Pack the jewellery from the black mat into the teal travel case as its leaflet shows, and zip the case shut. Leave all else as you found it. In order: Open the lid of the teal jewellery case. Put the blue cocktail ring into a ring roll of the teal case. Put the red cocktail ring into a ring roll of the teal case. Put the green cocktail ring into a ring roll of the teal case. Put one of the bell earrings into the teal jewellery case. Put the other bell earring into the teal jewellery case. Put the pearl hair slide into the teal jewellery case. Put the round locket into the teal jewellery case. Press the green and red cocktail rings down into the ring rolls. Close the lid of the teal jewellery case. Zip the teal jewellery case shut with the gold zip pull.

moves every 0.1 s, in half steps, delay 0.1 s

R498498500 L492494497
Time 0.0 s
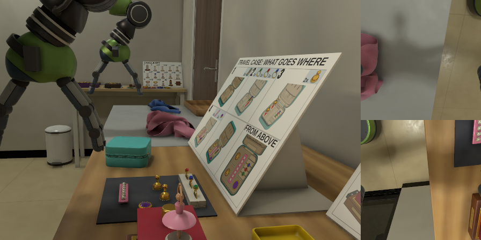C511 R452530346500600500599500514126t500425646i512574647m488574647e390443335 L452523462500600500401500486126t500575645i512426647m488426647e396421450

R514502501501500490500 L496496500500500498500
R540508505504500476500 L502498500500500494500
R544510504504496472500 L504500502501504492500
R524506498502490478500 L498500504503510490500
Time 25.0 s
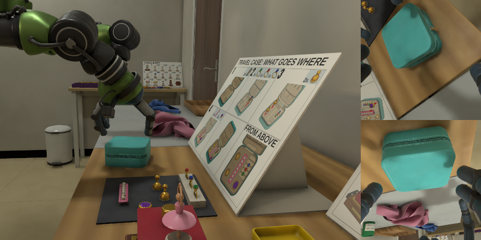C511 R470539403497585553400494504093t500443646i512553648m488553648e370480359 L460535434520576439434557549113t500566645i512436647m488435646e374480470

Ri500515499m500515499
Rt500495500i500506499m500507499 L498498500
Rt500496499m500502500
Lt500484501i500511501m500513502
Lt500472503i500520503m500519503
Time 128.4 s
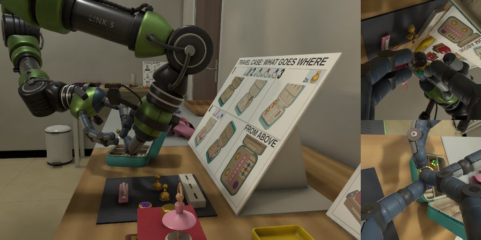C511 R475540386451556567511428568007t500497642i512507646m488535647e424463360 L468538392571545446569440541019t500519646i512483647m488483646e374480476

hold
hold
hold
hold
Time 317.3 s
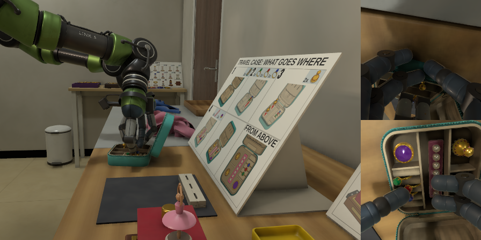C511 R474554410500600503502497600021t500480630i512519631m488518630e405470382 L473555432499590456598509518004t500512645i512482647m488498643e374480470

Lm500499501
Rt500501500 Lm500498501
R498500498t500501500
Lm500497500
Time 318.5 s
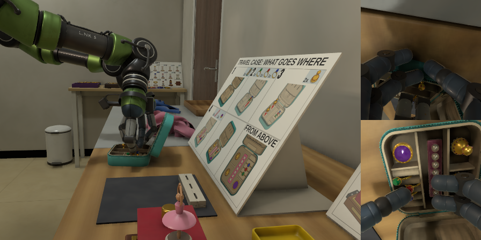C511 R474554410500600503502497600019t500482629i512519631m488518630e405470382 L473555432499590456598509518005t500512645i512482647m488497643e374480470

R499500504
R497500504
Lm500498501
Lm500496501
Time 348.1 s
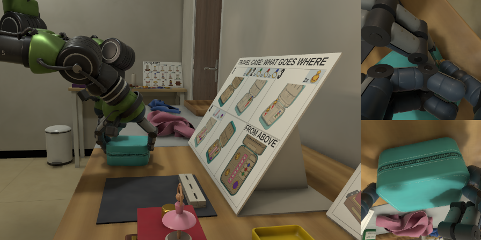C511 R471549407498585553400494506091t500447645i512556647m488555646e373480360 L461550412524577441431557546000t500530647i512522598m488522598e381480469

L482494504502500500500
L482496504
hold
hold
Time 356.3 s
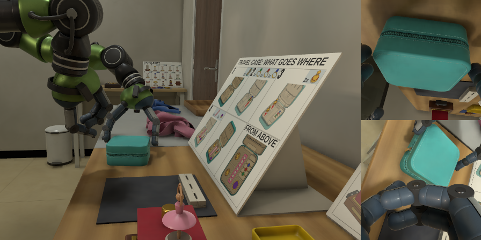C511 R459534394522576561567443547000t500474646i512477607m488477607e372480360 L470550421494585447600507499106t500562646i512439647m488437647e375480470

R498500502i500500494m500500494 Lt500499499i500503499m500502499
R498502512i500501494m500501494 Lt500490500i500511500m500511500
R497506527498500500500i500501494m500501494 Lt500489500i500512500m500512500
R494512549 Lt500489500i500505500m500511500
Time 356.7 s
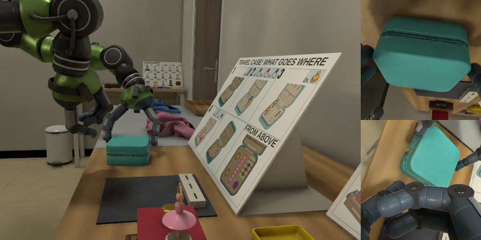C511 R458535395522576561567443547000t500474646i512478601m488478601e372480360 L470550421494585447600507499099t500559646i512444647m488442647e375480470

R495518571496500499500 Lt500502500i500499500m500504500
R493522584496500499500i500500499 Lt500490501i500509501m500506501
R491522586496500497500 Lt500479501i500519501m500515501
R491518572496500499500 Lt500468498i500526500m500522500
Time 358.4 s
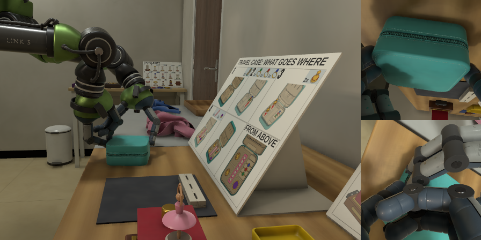C511 R459548418523577559567443548000t500474646i512478598m488478598e378480363 L470549421494585447600507499091t500554645i512445647m488447647e375480470

R505508477485496494500
R504502469481496492500
R501500466477494491500
R501500466472488490500t500501500
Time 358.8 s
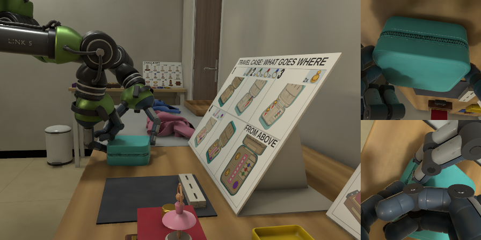C511 R460550413524582552564446555000t500474646i512478598m488478598e379479363 L471549421494585447600507500091t500555645i512445647m488448647e375480470

R504500467470480488500
R508500473468472488500t500502500
R513500478466466488500
R519500487468460490500t500503499
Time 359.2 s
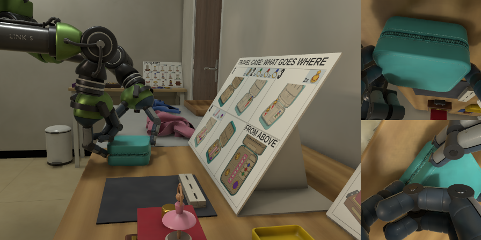C511 R461551408522589540552454572000t500473646i512478598m488478598e380479364 L471549421495585447600507500091t500555645i512445647m488448647e375480470

R521500493470456490500
R526498501475452491500
R527498505477450493500t500505499 Li500525498m500520499
R527498506479448495500t500503500
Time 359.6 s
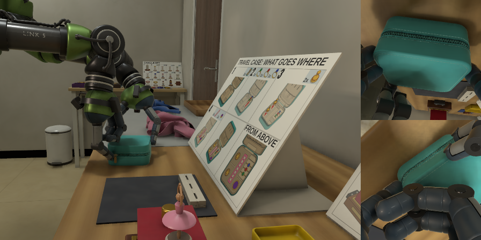C511 R464551407516594531528465589000t500472646i512478598m488478598e384479367 L471549421495585447600507500091t500556645i512446647m488449647e375480470

R529500506481448494500
R529500506485448496500
R529500504488448498500t500504499
R529498504492446499500
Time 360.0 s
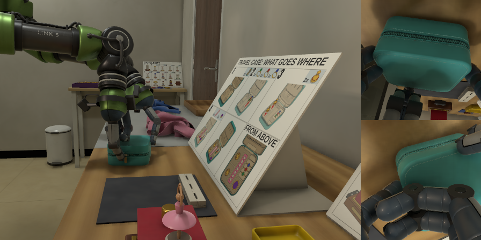C511 R469552407510596526503473596000t500472646i512478598m488478598e388478369 L471549421494585447600507500091t500556645i512446647m488449647e374480471

R527498503494446501500t500503500
R528496500496446501500t500502500
R526496501498446500500
R526496501500444500500t500503499
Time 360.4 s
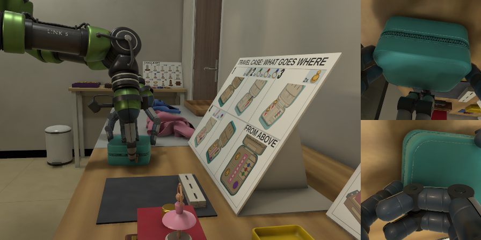C511 R474552407500597524469477592000t500472646i512478598m488478598e393476371 L470549421494585447600507500091t500556645i512446647m488449646e374480471

R522496501502444500500
R518496502504444499500t500502500
R515496506506446497500t500502500
R513496508508446497500
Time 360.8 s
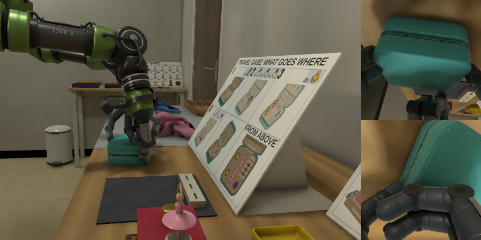C511 R477552407491597524441475577000t500471646i512478598m488478598e395476371 L470549421494585447600507500091t500555645i512446647m488448646e374480471

R510496511510446497500
R506496513512450496500
R502496516514454496500t500502500
R498498512512464496500
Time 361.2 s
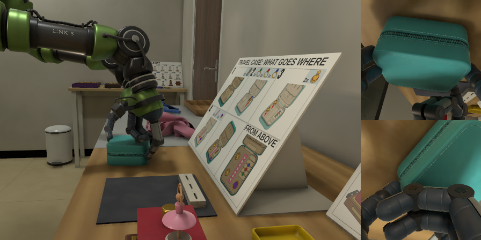C511 R478551409485595526421472555000t500470647i512478598m488478598e395476370 L470549421494585447600507500091t500555645i512446647m488448646e374480471

R497498510508476499500
R497498506504486499500t500503499
R499498504
R506496499502500500500t500502500
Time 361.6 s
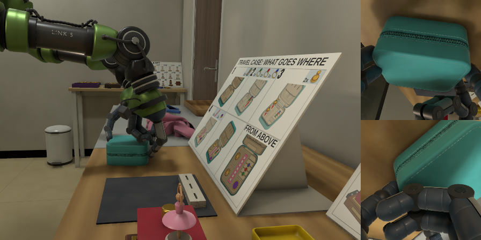C511 R478551410482595527415471545000t500469647i512478598m488478598e395476370 L470550421494585447600507500091t500555645i512445646m488448646e374480471

R514494498500504500500t500502500
hold
hold
R502498498 Lt500470498i500525499m500521500
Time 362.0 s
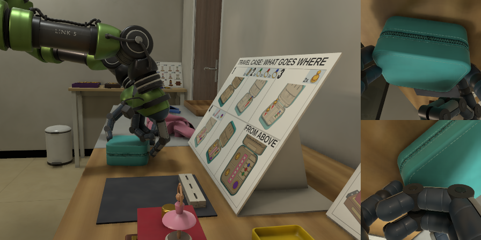C511 R480551410483595528416471546000t500471647i512478598m488478598e397475371 L470550421494585447600507499091t500555645i512445646m488448646e375480470

hold
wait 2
R498488500 Lt500485501i500512501m500510501
R500476498 Lt500501500i500501500m500501500
R507460493 Lt500502500i500499500m500499500
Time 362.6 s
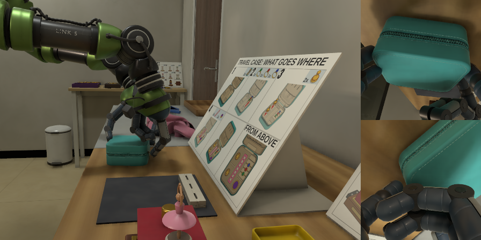C511 R481550410483595528416471546000t500471647i512478598m488478598e397475371 L470549421494585447600507499092t500555645i512445647m488447646e375480470

R516448484500498498500 Lt500503500i500498500m500498500
R532446469500492498500 Lt500503500i500497500m500496500
R546450454499486496500 L498498500t500507500i500492500m500491500
R562460437501480494500 L498490502t500514500i500488500m500484500
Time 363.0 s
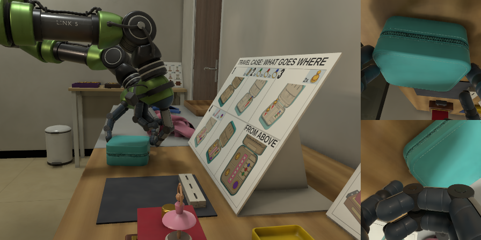C511 R483543408483595527415472545000t500471647i512478598m488478598e397475370 L470549421494585447600507499098t500559645i512443647m488445646e375480470

R573470426501476494500 L497478508t500515500i500485500m500483500
R575476424501474494500 L496460519500498498500
R567480429501476494500 L496448531500496498500
R551484445501482494500 L496438547500488500500
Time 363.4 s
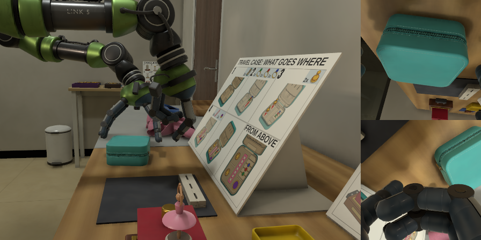C511 R497537395482595525408475531000t500471647i512478598m488478598e407472367 L470545423495585447600506500126t500575645i512426646m488426646e372480471

R535488461499488494500 L494434563500480500500
R519492477499492496500 L494436579500470500500
L494442590500464500500
L496448589500464500500
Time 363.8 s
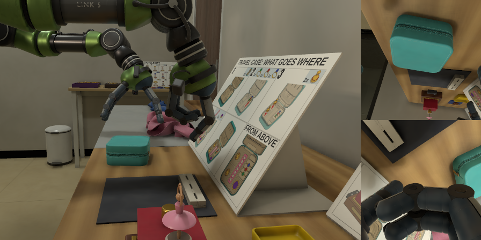C511 R503535388483595524406477524000t500471647i512478598m488478598e410471366 L470536432500585447599506510126t500575645i512426647m488426646e367479471

L497454583500466500500
L497464565500472500500
L496474545502480502500
L497486525
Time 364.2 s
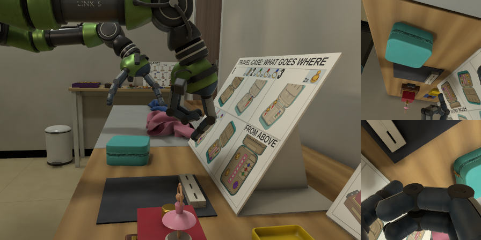C511 R503535388483596524406477524000t500471647i512478598m488478598e410471366 L470527448512584448595506532126t500575645i512426647m488426646e360478469

L499492510502496500500
hold
L498498500
hold
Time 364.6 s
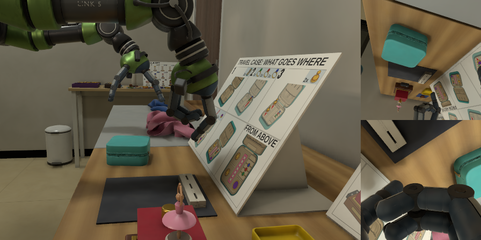C511 R503535388483596524406477524000t500471647i512478598m488478598e410471366 L470526450513585449594506535126t500575645i512426647m488426646e360478469

hold
Rt500498499i500534543m500534543
Rt500490499i500553547m500553547
Rt500481499i500556541m500556541
Rt500476499i500547516m500547516
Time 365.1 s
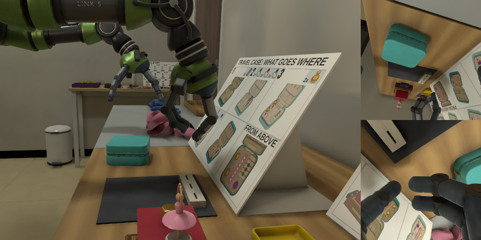C511 R503535388483596524406477524038t500463646i512518643m488518642e410471366 L470526450513585449594506535126t500575645i512426647m488426646e359478469

Rt500476500i500541505m500542505
Rt500472500i500541501m500541501
Rt500479500i500532499m500531499
hold
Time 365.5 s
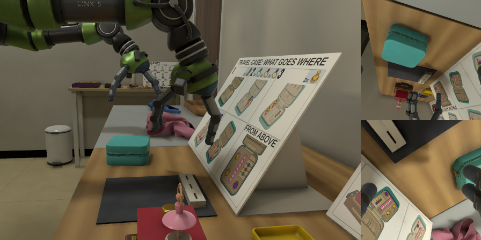C511 R503535388483596524406477524118t500431646i512566648m488567648e410471366 L470526450513585449594506534126t500575645i512426647m488426646e359478469

Rt500494499i500508499m500507499
hold
Ri500501500m500502500
hold
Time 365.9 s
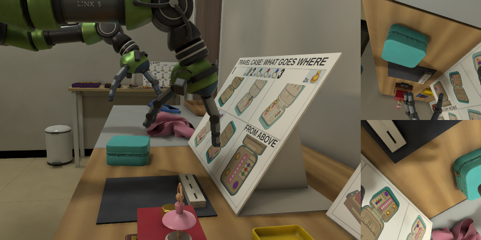C511 R503535388483596524406477524126t500425645i512575647m488574647e410471366 L470526450513585449594506534126t500575645i512426647m488426646e359478469

hold
hold
hold
hold
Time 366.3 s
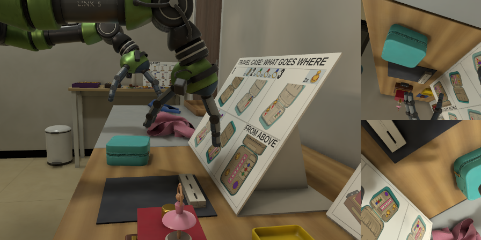C511 R503535388483596524406477524126t500425645i512574647m488574647e410471366 L470526450513585449594506534126t500575645i512426647m488426646e359478469

done
